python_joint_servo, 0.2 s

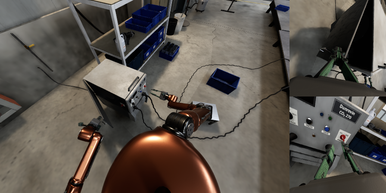R joints -28 48 -3 85 36 28 -26, 402 -679 571, 97 -7 -25, 11 -78 62, 30. L joints 53 26 -60 105 28 -62 81, 649 -109 689, 45 -50 -74, -13 -85 50, 0. Torso joints 248. Camera 150 -60 1530, 26 -45 -85, -87 -50 0
right.servo_j([-0.484, 0.841, -0.058, 1.481, 0.632, 0.496, -0.455])
right.gripper.move(0.030)
left.servo_j([0.921, 0.452, -1.043, 1.829, 0.494, -1.076, 1.409])
left.gripper.move(0.000)
torso.move(0.248)

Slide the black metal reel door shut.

right.servo_j([-0.290, 0.866, -0.218, 1.161, 0.602, 0.815, -0.411])
left.servo_j([0.941, 0.326, -1.087, 1.778, 0.413, -1.123, 1.473])
